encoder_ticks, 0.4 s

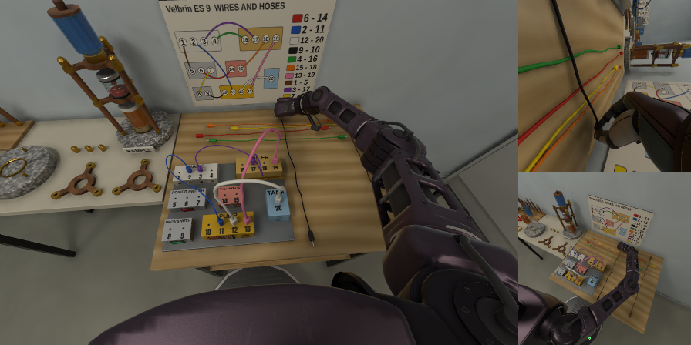R joints 67 29 -75 49 116 -37 -113, 697 -138 23, 69 1 -72, -2 100 0, 1, tips 12 30 104, 15 50 105, 6 38 53, -8 35 48, -18 35 43. Torso joints 590. Base. Head -5 57. Camera 122 -8 517, 54 -4 -84, -8 -100 0
2811,2383,1198,2604,3362,1629,761,1,12,30,104,15,50,105,6,38,53,-8,35,48,-18,35,43,590,0,0,2048,1993,2699

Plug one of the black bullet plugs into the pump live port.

2933,2456,1071,2813,3315,1559,1050,0,15,45,99,16,35,99,6,38,52,-9,36,47,-18,34,44,590,0,0,2048,1992,2699
